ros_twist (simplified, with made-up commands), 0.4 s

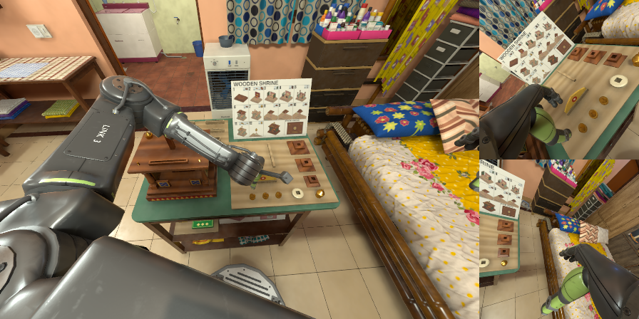R 410 -322 1182, 0 0 -100, 96 -26 -1, 96, tips 15 -12 123, 21 106 124, 4 106 125, -13 107 122, -28 104 102. L 435 70 906, 3 -1 -100, -100 -4 -2, 55, tips 14 -12 125, 24 -82 126, 6 -82 125, -10 -40 66, -21 -39 60. Base. Head 18 50. Camera 96 22 1418, 61 20 -77, 31 -95 0

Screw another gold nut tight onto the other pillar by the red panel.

right_twist: {linear: {x: 0.000, y: 0.000, z: 0.000}, angular: {x: 0.00, y: 0.00, z: 0.00}}
right_gripper: {position: 0.096}
right_thumb: {thumb_x: 0.000, thumb_y: 0.000, thumb_z: 0.000}
right_index: {index_x: 0.000, index_y: 0.000, index_z: 0.000}
right_middle: {middle_x: 0.000, middle_y: 0.000, middle_z: 0.000}
right_ring: {ring_x: 0.000, ring_y: 0.000, ring_z: 0.000}
right_little: {little_x: 0.000, little_y: 0.000, little_z: 0.000}
left_twist: {linear: {x: 0.002, y: -0.006, z: -0.142}, angular: {x: -0.03, y: 0.00, z: 0.68}}
left_gripper: {position: 0.055}
left_thumb: {thumb_x: 0.000, thumb_y: 0.000, thumb_z: 0.000}
left_index: {index_x: 0.000, index_y: 0.000, index_z: 0.000}
left_middle: {middle_x: 0.000, middle_y: 0.000, middle_z: 0.000}
left_ring: {ring_x: 0.000, ring_y: 0.000, ring_z: 0.000}
left_little: {little_x: 0.000, little_y: 0.000, little_z: 0.000}
cmd_vel: {linear: {x: 0.000, y: 0.000}, angular: {z: 0.000}}
head: {pan: 0.00, tilt: 0.00}
